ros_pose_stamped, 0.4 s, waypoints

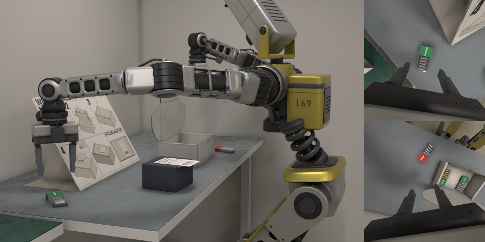R 400 -191 992, 0 0 -100, -60 80 0, 48. L 471 582 850, 0 0 -100, -64 -77 0, 72. Base. Camera -345 1551 1143, 42 -90 -14, -91 -42 -1
right_pose: {position: {x: 0.3997, y: -0.1907, z: 0.9922}, orientation: {x: 0.317, y: -0.948, z: 0.001, w: 0.002}}
right_gripper: {position: 0.0479}
left_pose: {position: {x: 0.4714, y: 0.5821, z: 0.8503}, orientation: {x: -0.941, y: 0.339, z: 0.000, w: 0.001}}
left_gripper: {position: 0.0719}
base: {forward: 0.0000, left: 0.0000, turn_left: 0.000}

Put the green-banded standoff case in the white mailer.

right_pose: {position: {x: 0.3998, y: -0.1906, z: 0.9921}, orientation: {x: 0.317, y: -0.948, z: 0.001, w: 0.002}}
left_pose: {position: {x: 0.4760, y: 0.5824, z: 0.7751}, orientation: {x: -0.941, y: 0.338, z: 0.000, w: 0.000}}
base: {forward: 0.0001, left: 0.0000, turn_left: 0.000}
